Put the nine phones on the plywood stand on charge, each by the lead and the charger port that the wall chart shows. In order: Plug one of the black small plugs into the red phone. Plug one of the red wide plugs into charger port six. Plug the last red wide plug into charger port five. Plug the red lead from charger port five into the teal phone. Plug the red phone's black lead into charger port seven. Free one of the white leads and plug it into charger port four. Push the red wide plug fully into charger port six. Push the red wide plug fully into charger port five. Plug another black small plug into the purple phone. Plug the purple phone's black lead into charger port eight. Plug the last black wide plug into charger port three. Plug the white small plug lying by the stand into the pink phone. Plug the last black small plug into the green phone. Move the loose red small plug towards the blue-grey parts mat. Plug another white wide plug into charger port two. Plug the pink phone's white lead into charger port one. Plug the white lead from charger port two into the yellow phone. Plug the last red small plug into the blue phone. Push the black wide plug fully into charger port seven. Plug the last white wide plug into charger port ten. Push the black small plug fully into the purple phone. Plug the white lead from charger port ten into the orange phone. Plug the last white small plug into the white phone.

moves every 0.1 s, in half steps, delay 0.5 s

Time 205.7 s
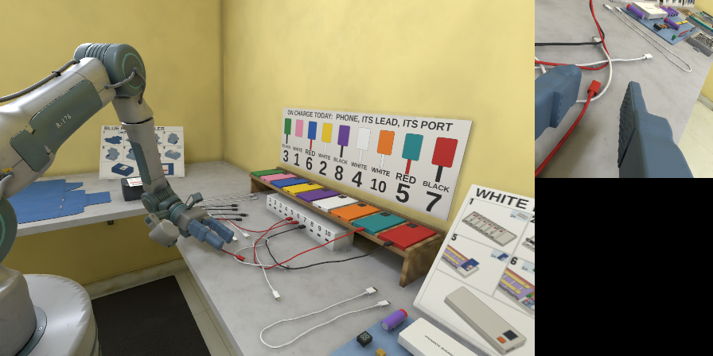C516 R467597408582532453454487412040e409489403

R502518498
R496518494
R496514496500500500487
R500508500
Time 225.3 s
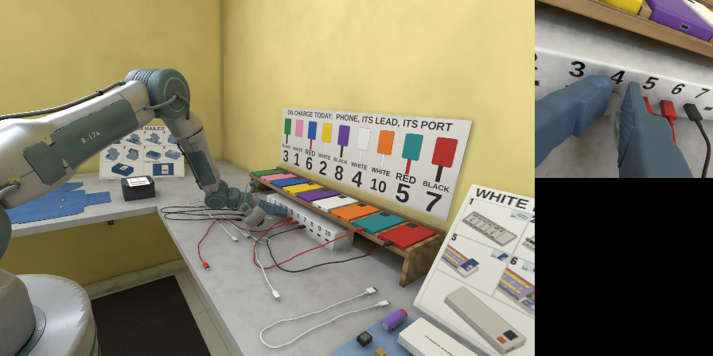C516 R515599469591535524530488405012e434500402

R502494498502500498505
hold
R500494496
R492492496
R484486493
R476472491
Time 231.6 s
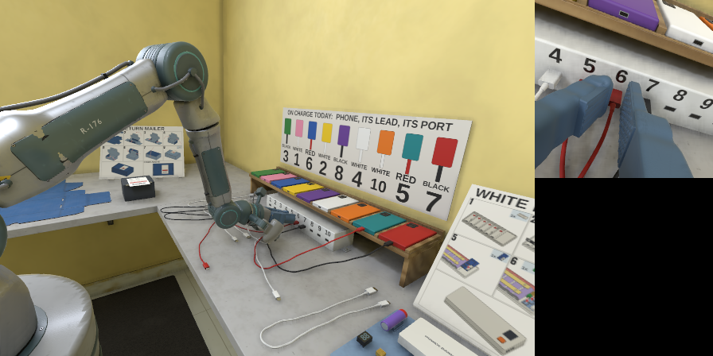C516 R519596452581530550553495416015e446489389

hold
hold
R498496498
R496496498
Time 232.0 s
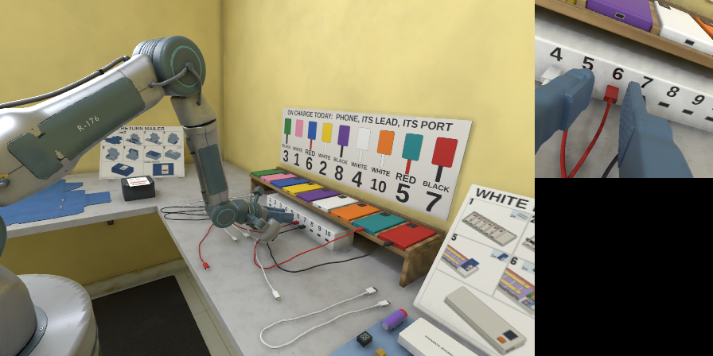C516 R518595451581530550553495416028e445487388

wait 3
R495496518502504498500
R490496536504508498500
R488496542504508498500
R489494534
R493496518500502498500
hold
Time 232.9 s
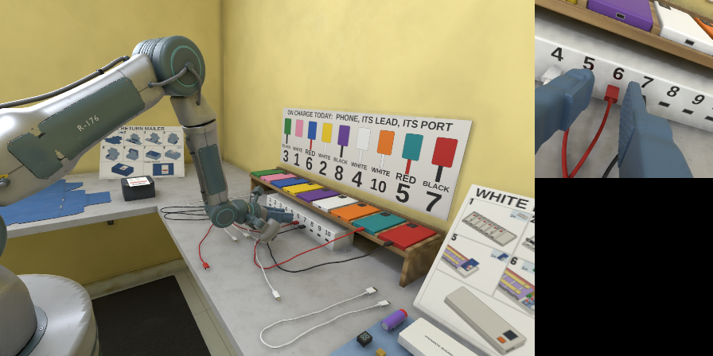C516 R517595451581530550553495416028e445487388

hold
hold
hold
R498506504498496502485
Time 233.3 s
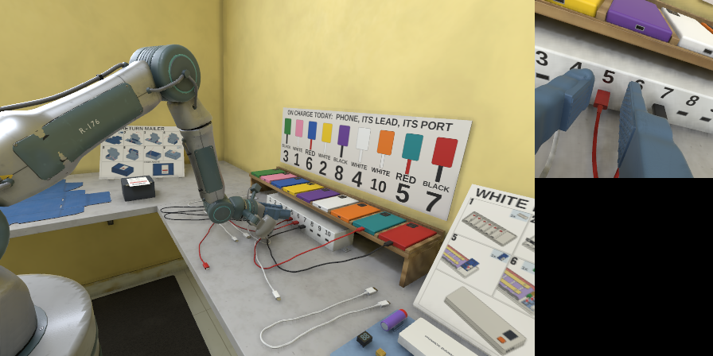C516 R516594458584528547549497413028e441490393

R498518510496492502500
R500522508
R502518504
R502512502
R502508500
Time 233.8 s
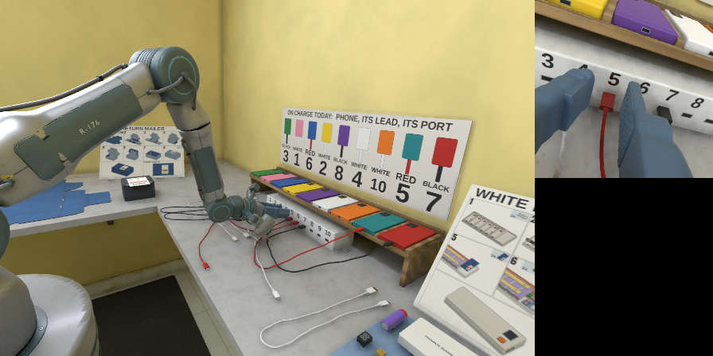C516 R515594459584527546549496413028e441491393

R500500502
hold
R498496502500498500493
hold
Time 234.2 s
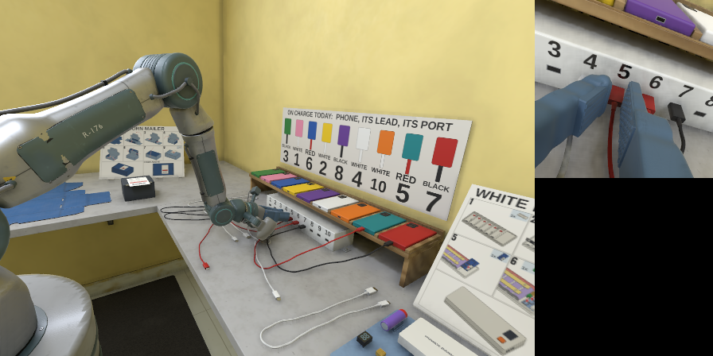C516 R515599461582529549552495415013e442494394

hold
hold
hold
R500496500
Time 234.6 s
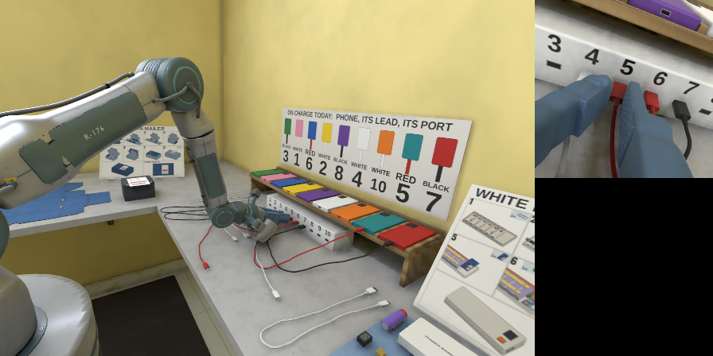C516 R516600462582529549552495415013e443495395

R500494500
R502494500
R502494500500498500500
R506494502
R508494504
R512494507
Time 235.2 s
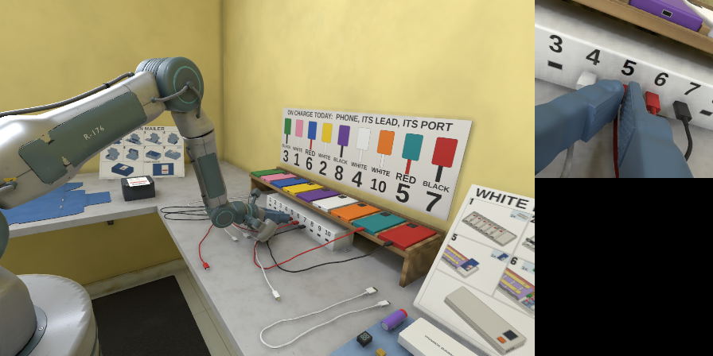C516 R516600462582529549553495415003e443495395

R514496509
hold
hold
R516496511
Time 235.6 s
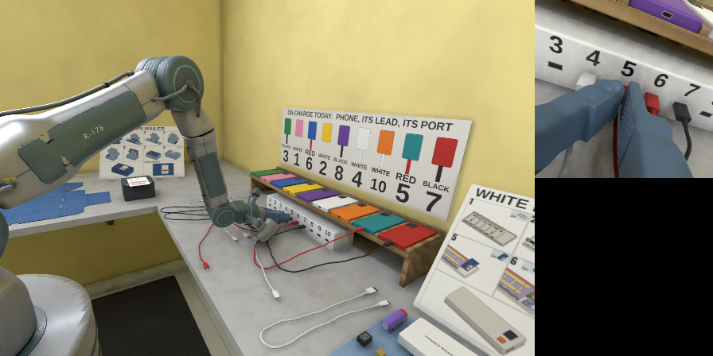C516 R516600462582530550554495416003e443495394

R518496511
R519496513
hold
hold
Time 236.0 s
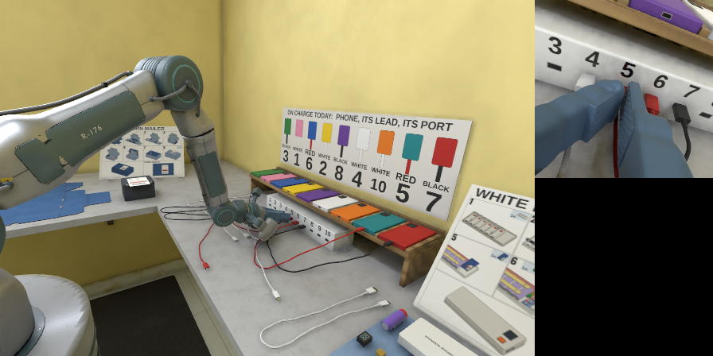C516 R516600462581530550553494416003e443495394

R510496506
R502496500502500498509
R500496500
hold
hold
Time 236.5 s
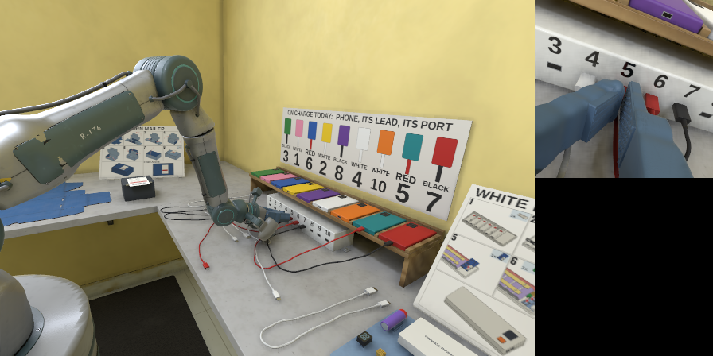C516 R516600462581530549553494416003e443495394

hold
R500494496
R498490494
R494482490
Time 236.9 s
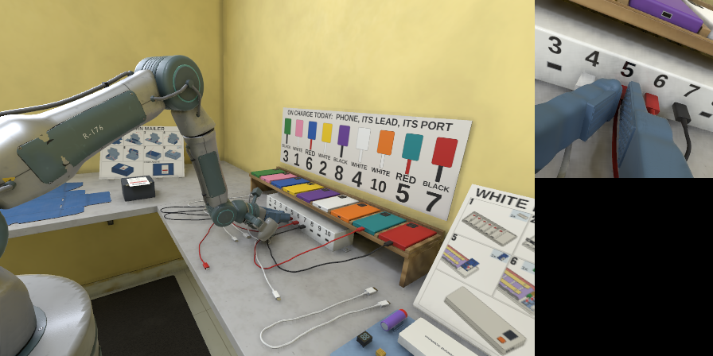C516 R516600462582530549553494416011e443495394

R491472488502500500516
R485474483
R483480481
R487488485
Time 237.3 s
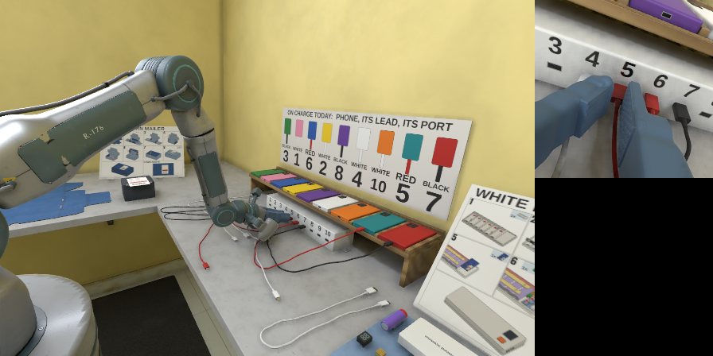C516 R516600462582530550553495416012e443495394

hold
hold
hold
hold
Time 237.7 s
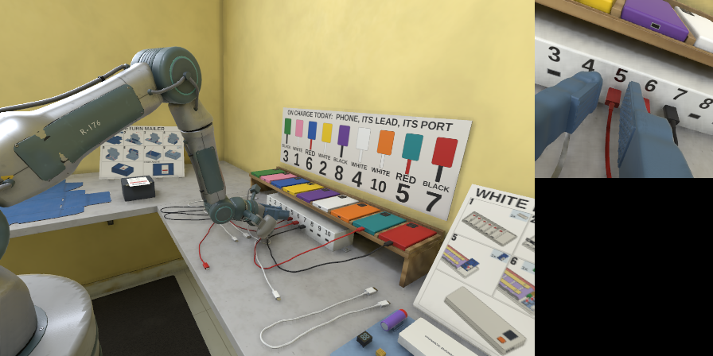C516 R514596460581529550553495416028e442490393

hold
R456494504498510500512
R415492512496522500500
R389490521496530498500
R391492517494536498500
R391494515494538500500
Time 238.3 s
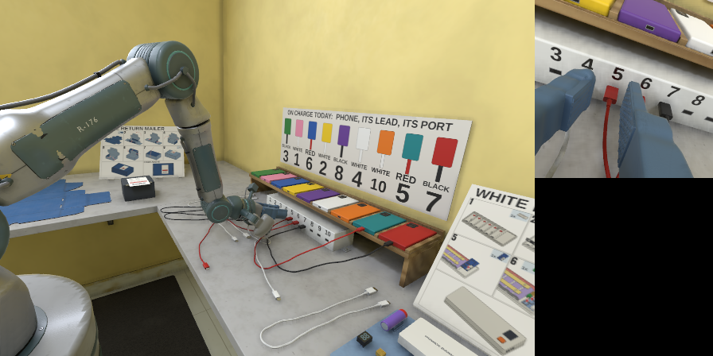C516 R513595458582529550553495416028e441489392

R389492515494536500500
R389492515494536502500
R395498516496534502500
R425514513496528502500
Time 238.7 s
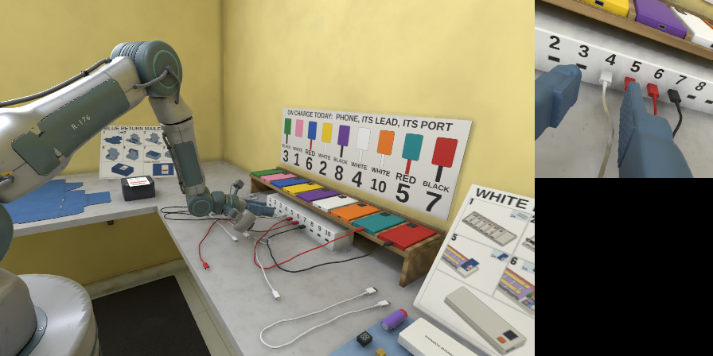C516 R499594460587530539543493410040e429488397

R462528506496520500500
R490522502
hold
hold
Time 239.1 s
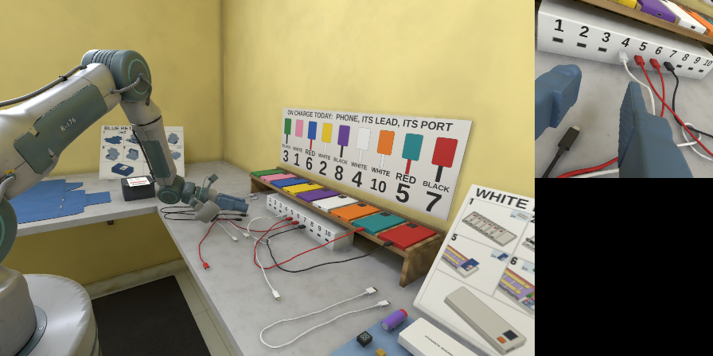C516 R477593464594531514519489402040e410492405

hold
R532514511500500500477
R561528521
R553532516
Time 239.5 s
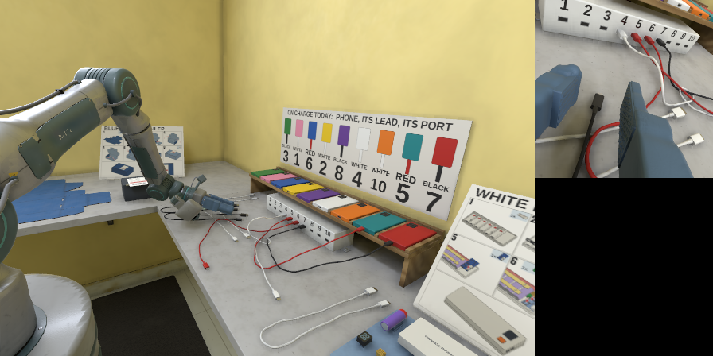C516 R467597466595532499504487401040e403500409

R518520505
R498510500
R498508500
R500508498
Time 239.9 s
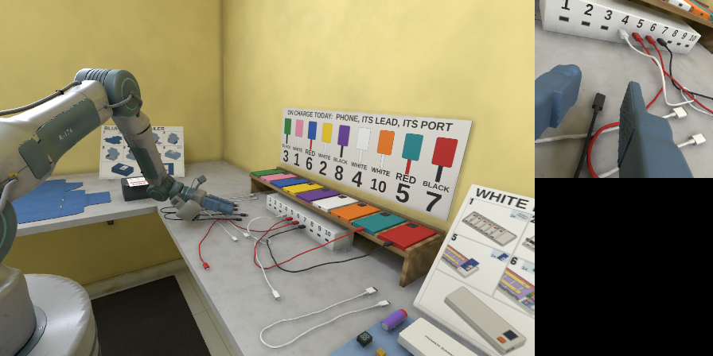C516 R469598467595532500504487401038e404502410

R500506498
hold
hold
hold
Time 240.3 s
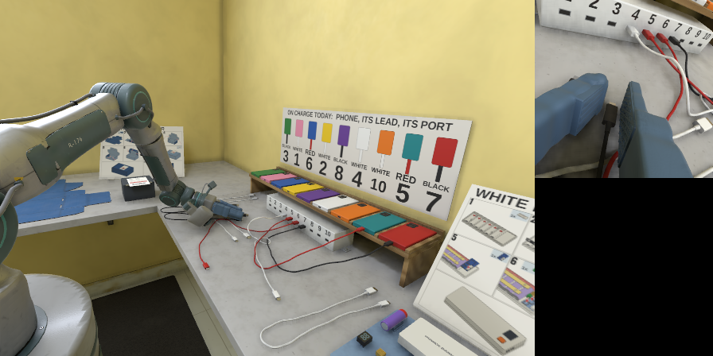C516 R475603469595532499504487401017e408508412

R498504498500500500497
R498506500500500500493
hold
hold
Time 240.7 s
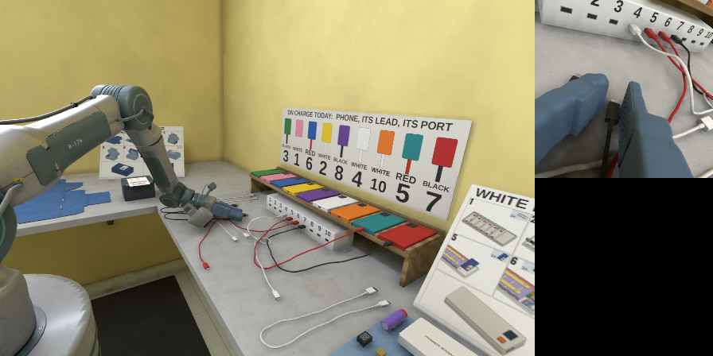C516 R475604470595531500504487401016e408509412

R498498496
R498490496
R498478496
R498470498
R498478498
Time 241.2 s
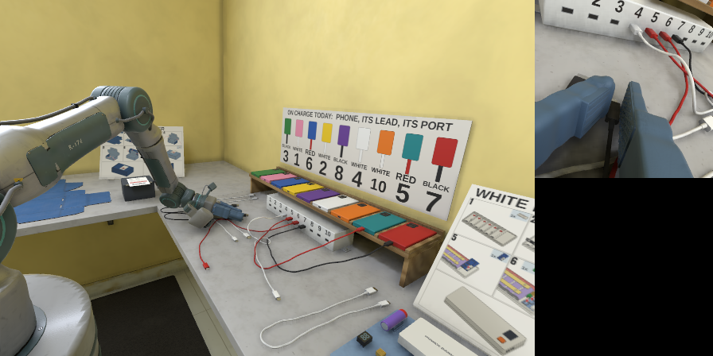C516 R476605470595531500504488401010e408509412

R500490498
hold
hold
R514470495500494500496
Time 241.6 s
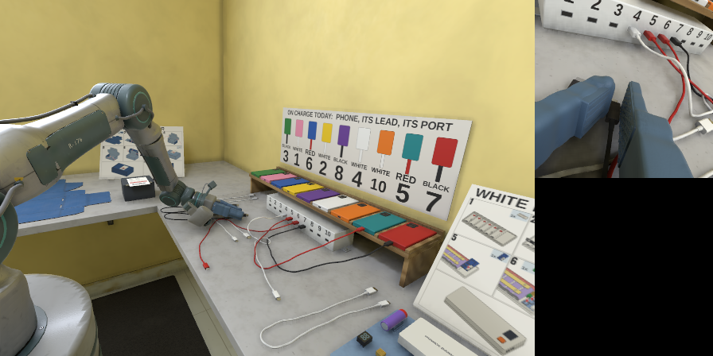C516 R475602470595531500504487401010e408508412

R534446493500486498504
R561438489502480498500
R577446487502474496500
R585452486502472496500
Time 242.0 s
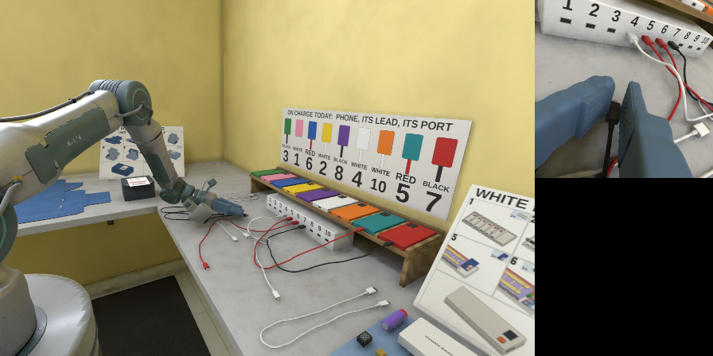C516 R476601470595532500504487401010e408506411

R585454486502470496500
R585454488502470496500
R585456490502470496500
R580464497502472498500
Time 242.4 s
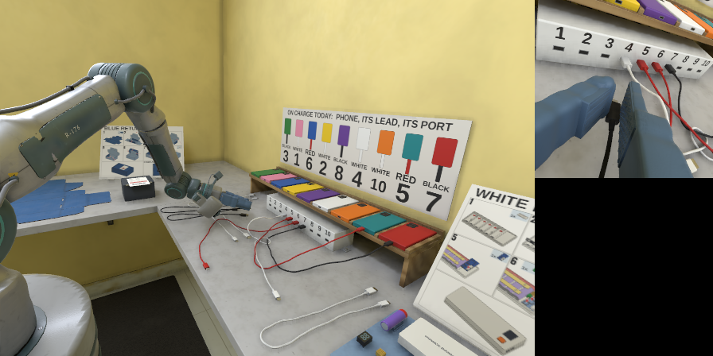C516 R485592469595530510514488402010e412497407

R574472507502476498500
R557482514502482498500
R541490518502490498500
R519494513
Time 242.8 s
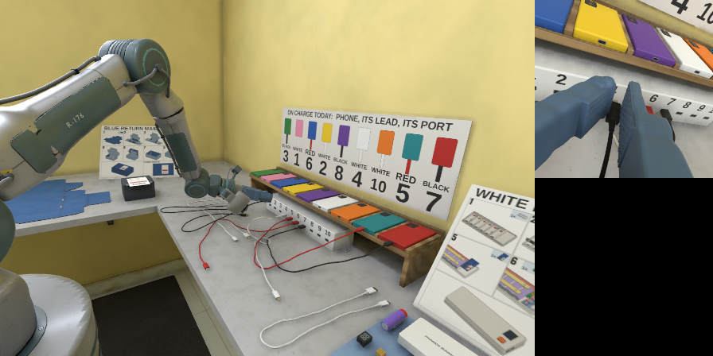C516 R503583467591528530535488407010e425487398

hold
R498496498
hold
R504496498502498498500
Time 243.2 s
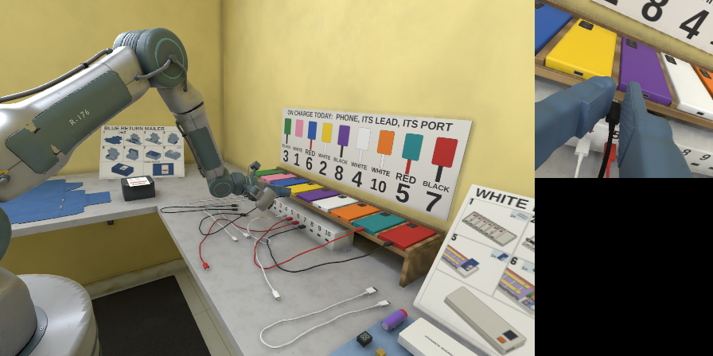C516 R517578469586526544548489413010e436484391

R524492505510498490500
R546488512523498483500
R557486516529498479500
R554484512527498479500
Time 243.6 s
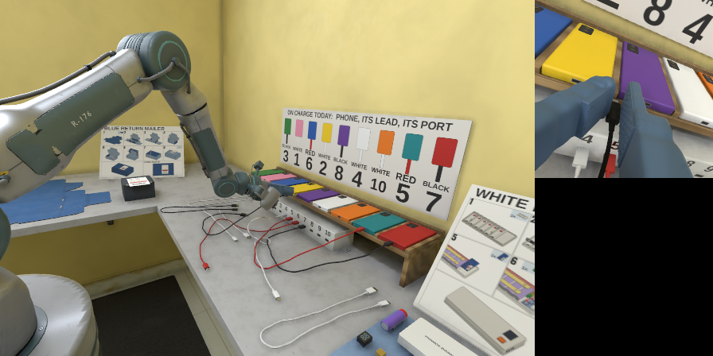C516 R519578470586526545549489413010e437485391

R532492507517498485500
R510500500508500492509
R498504498
R498506498
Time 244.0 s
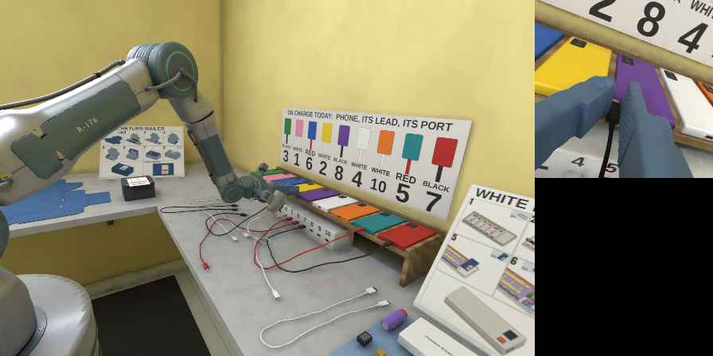C516 R525577472587515548549494413010e441489392

R494510496
R492516494
R490516494498500502507
hold
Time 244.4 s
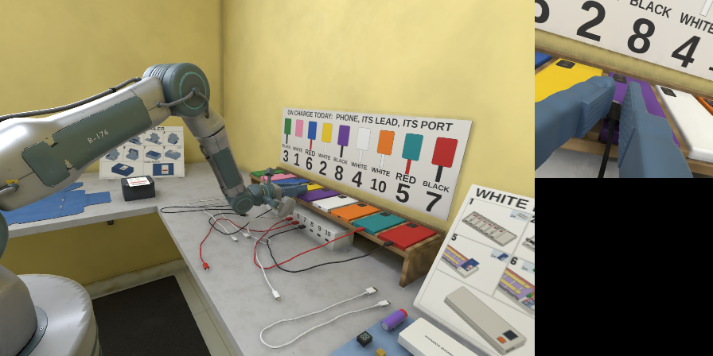C516 R531576474587502549549499413010e446498394

hold
hold
hold
hold
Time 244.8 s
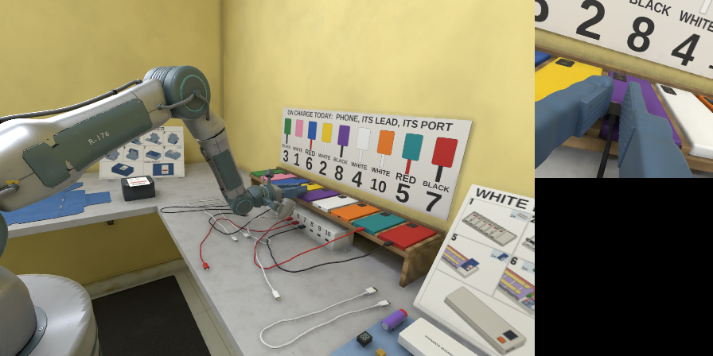C516 R531577474587501549549500413011e446499395

R496510496
R498510498498500502490
R498506498
R498502498
R498494498
R496488494
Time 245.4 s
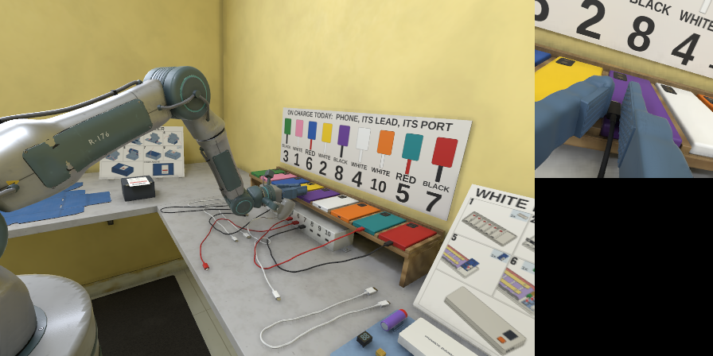C516 R531577474587501549549500413011e446499395

R485488475498500502500
R472492455498500504500
R468500449496500506500
R474510453496500508500
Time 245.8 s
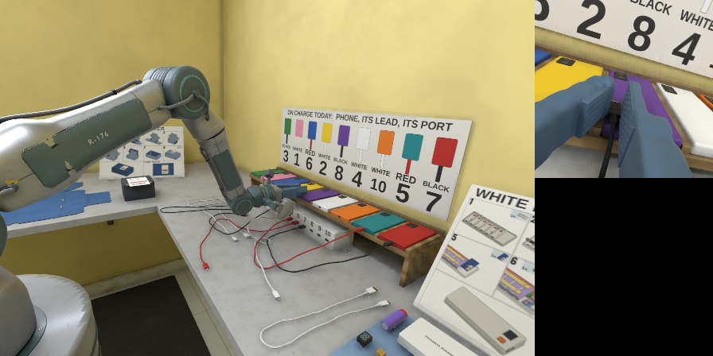C516 R531577474587501549549499413010e446499395

R483520467
R493520480
R498514490
hold
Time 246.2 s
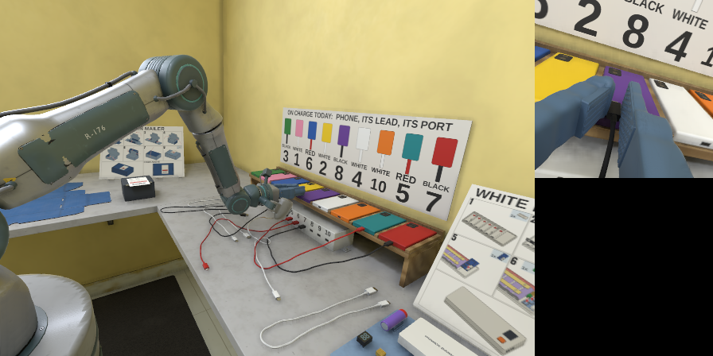C516 R528576468587504549549499413010e445494393

R498496498500500502500
R498496498
hold
R500496498500500498500
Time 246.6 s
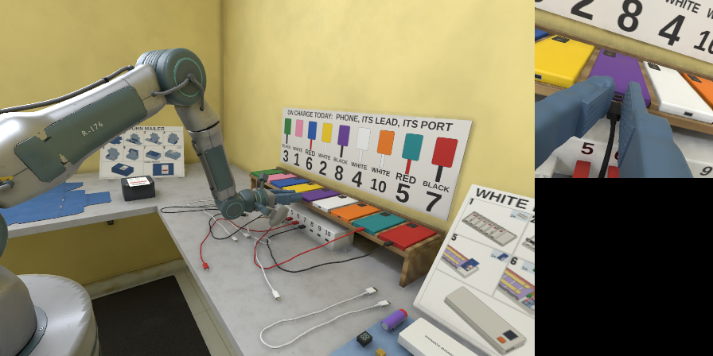C516 R525580463587508549549499413010e445492392

R504494500504498492500
R510492500509496488500
R510492500506496490500
R506494500
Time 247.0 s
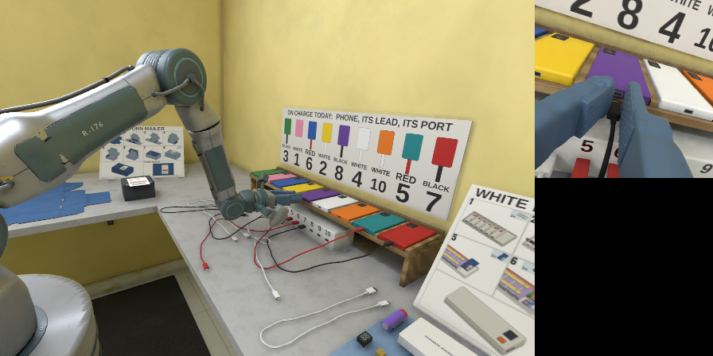C516 R525581462587509549549499413010e445492392

R504494500
R502496500
R504496502
R504496502
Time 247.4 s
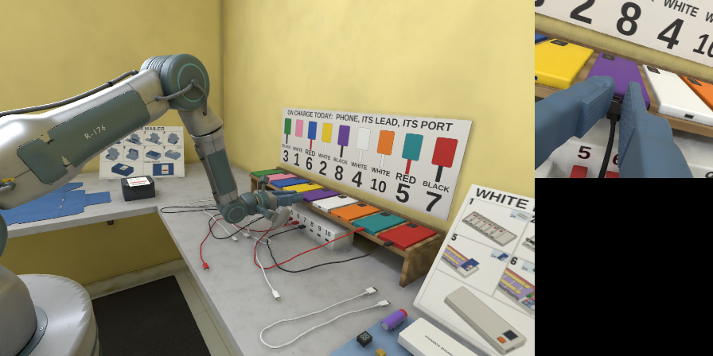C516 R527580463586503551551500414010e446494392

R506496502
R506496502
R508496504
R510496504
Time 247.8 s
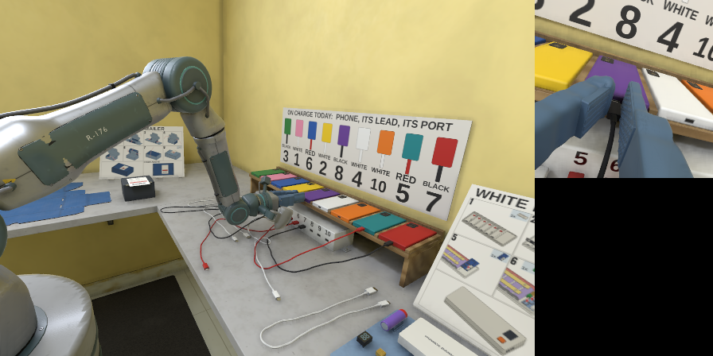C516 R528580463586501551551499414010e448495392

R512496507
R514496507
R510496504
hold
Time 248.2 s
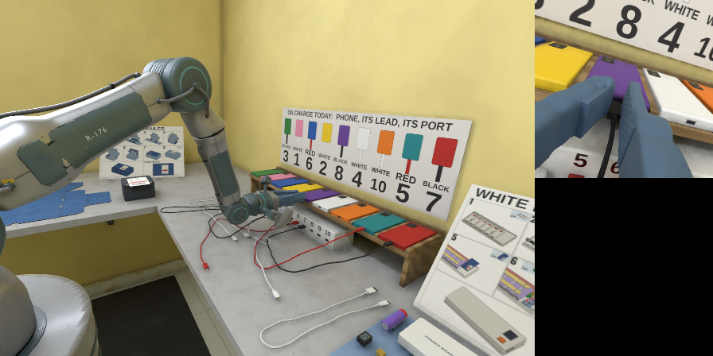C516 R528580464586502551551499414010e448496392

hold
R504496500502500498510
R502496498502500498504
hold
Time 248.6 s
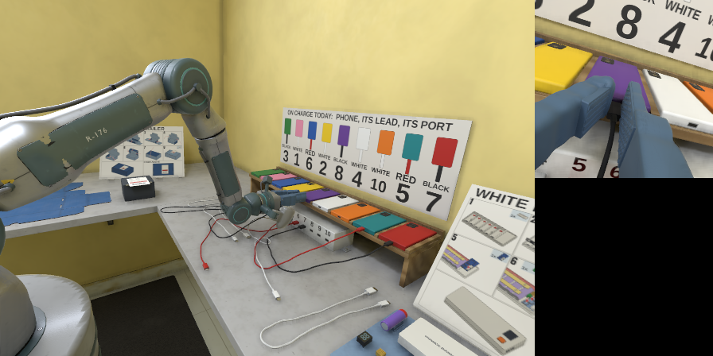C516 R529580464586502551551499414010e448496392

R502494496500502500500
R496492494
R488486489
R479472487
R469460487500502500525
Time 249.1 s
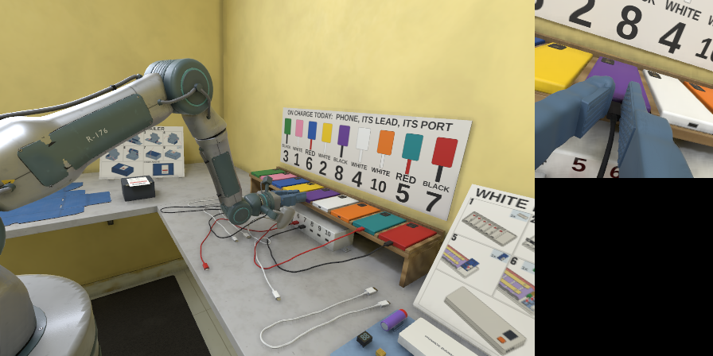C516 R529580464586501552552499414015e448496392

R450476500498508502500
R433504515496518506500
R421520525492526508500
R419522523492530510500
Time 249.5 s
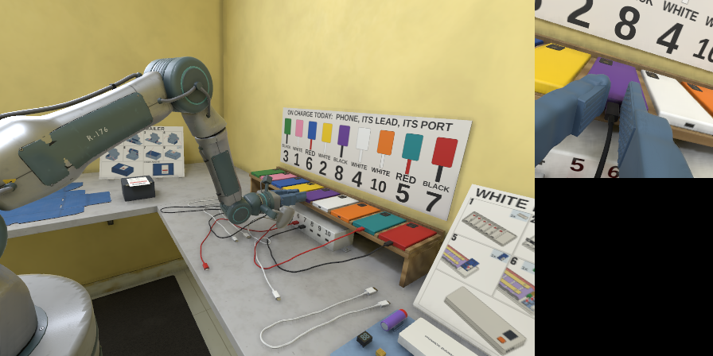C516 R529579463586501551551499414014e448495392

R419522521493532512500
R421522521493534514500
R419520521493532514500
R419522521493532514500
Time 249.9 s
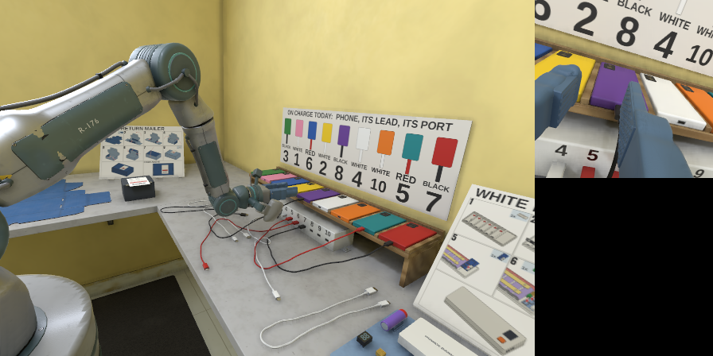C516 R519575463589504546546499411039e440490393

R419522519495532512500
R419520521495532512500
R419520519497532514500
R419522519497532514500
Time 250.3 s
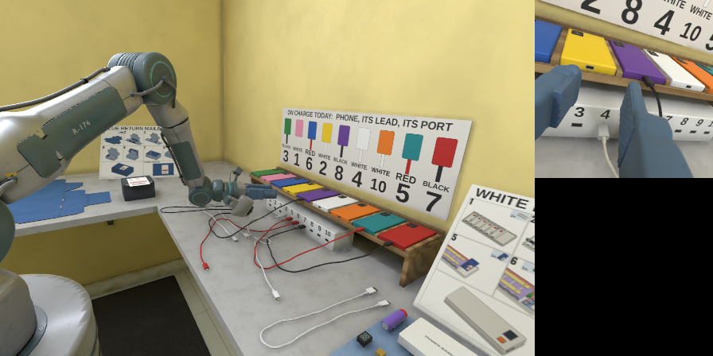C516 R503580468596513525526496403039e425493402

R421526519497532514500
R427530517499530514500
R456536510500524510500
R484538501500514506500
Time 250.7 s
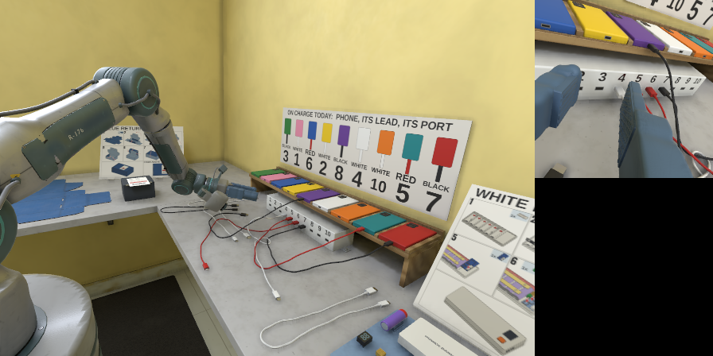C516 R486586473597522502504493400039e413501408

R500526496500506502500
R502506496502502500500
hold
hold
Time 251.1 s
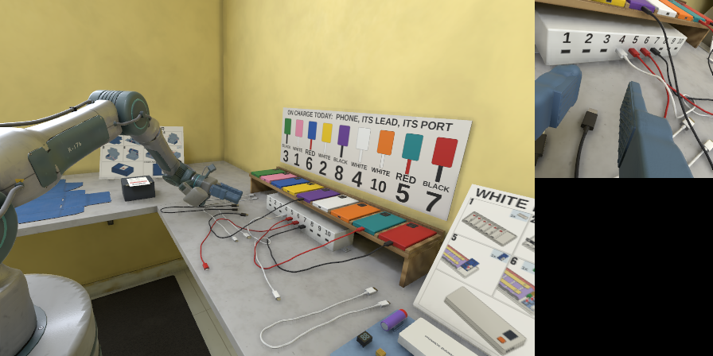C516 R470591477593532480482491402039e405514414

hold
R532514501500500500480
R558530506500502500500
R552534504
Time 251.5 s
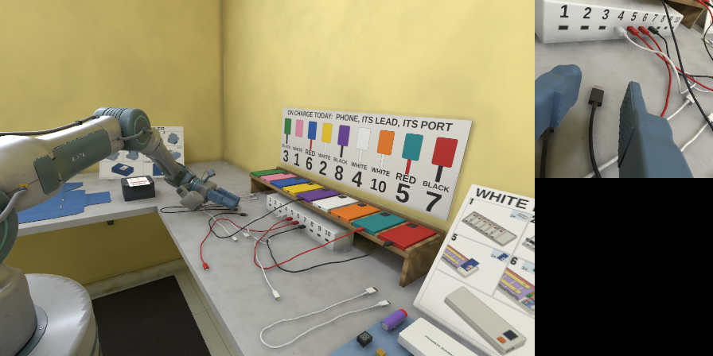C516 R468597478590535473475490404039e404522416

R518522501
R498510500
R496508500
R498506498
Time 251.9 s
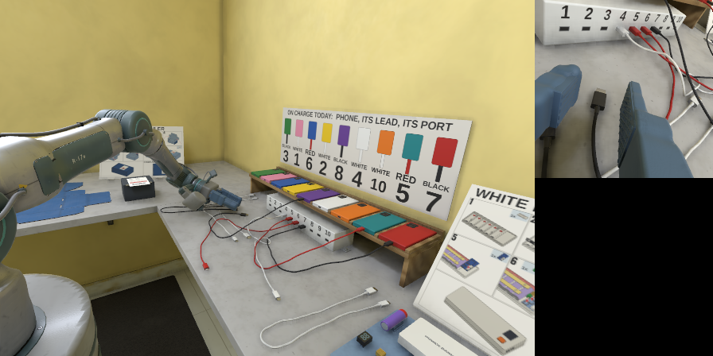C516 R472599478590535473475490404035e406523416

R498504498
R498504496
hold
hold
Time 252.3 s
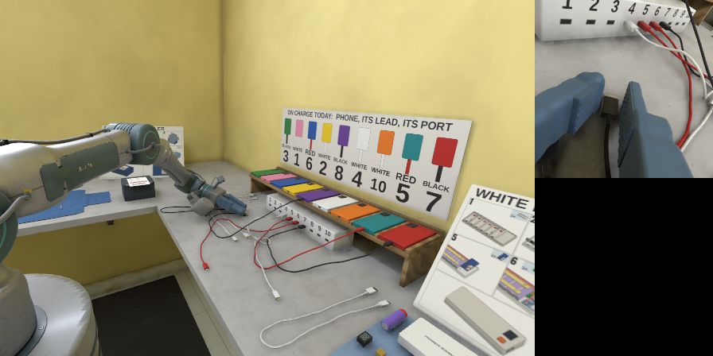C516 R476604479590535473474490404019e409531417

R500504498
R500500500498494502500
R500496504498490502500
R498500504498490500500
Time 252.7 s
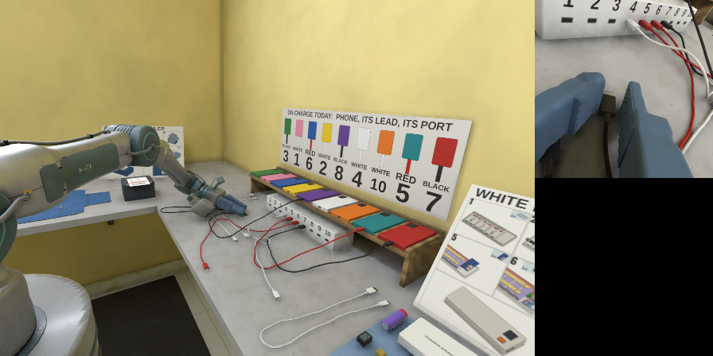C516 R476605479590535473475491404019e409532417

R498504502500496500500
R498506500
R498506500500500502494
hold
